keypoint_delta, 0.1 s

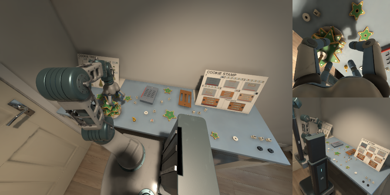R -236 575 472, 0 100 -1, 100 0 -7, 82, tips 0 -57 158, 44 0 156, 0 45 156, -56 0 158. Base. Head -78 50. Camera 703, 0 77 64, 100 0 0

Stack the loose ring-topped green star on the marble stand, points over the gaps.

R501529500513499499483501501t500508499i500500500m500500500r512504499 B500500500
